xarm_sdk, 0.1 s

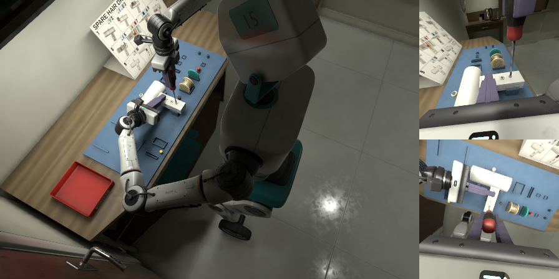R 424 -77 229, 0 1 -100, 9 -100 -1, 29. L 485 -74 84, -6 -89 -44, -100 7 0, 0. Base. Camera 21 482 1091, 17 -40 -90, -92 -39 0
right.set_servo_cartesian([424.2, -77.0, 228.7, -179.7, 0.1, 5.0])
right.set_gripper_position(192)
left.set_servo_cartesian([484.6, -73.8, 84.0, -179.9, -63.6, -94.0])
left.set_gripper_position(0)
base.move(0.0, 0.0, 0.0)

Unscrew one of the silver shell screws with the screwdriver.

right.set_servo_cartesian([425.0, -79.0, 229.2, -179.7, 0.1, -24.3])
right.set_gripper_position(1)
left.set_servo_cartesian([483.9, -73.0, 81.3, -180.0, -63.1, -94.0])
